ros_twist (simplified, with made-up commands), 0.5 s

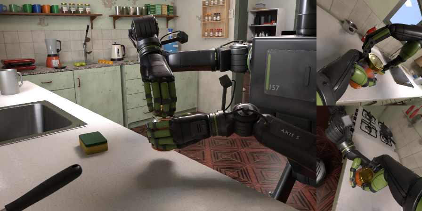R 488 -124 145, -3 -2 -100, 37 93 -2, 56, tips 15 9 124, 21 80 125, 4 80 126, -12 73 122, -27 76 109. L 494 -145 97, 18 -96 -20, -98 -18 0, 50, tips 15 -9 124, 20 -73 125, 4 -74 125, -12 -79 121, -28 -81 109. Camera 915 408 333, -59 -77 -26, -79 61 -2

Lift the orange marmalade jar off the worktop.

right_twist: {linear: {x: 0.000, y: 0.000, z: -0.012}, angular: {x: 0.00, y: 0.00, z: 0.00}}
right_gripper: {position: 0.060}
right_thumb: {thumb_x: 0.000, thumb_y: -0.014, thumb_z: 0.000}
right_index: {index_x: 0.001, index_y: 0.011, index_z: -0.001}
right_middle: {middle_x: 0.000, middle_y: 0.008, middle_z: 0.000}
right_ring: {ring_x: 0.000, ring_y: 0.004, ring_z: 0.000}
right_little: {little_x: 0.000, little_y: 0.004, little_z: 0.000}
left_twist: {linear: {x: 0.000, y: 0.000, z: 0.000}, angular: {x: 0.00, y: 0.00, z: 0.00}}
left_gripper: {position: 0.035}
left_thumb: {thumb_x: 0.000, thumb_y: 0.000, thumb_z: 0.000}
left_index: {index_x: 0.000, index_y: 0.000, index_z: 0.000}
left_middle: {middle_x: 0.000, middle_y: 0.000, middle_z: 0.000}
left_ring: {ring_x: 0.000, ring_y: 0.000, ring_z: 0.000}
left_little: {little_x: 0.000, little_y: 0.000, little_z: 0.000}
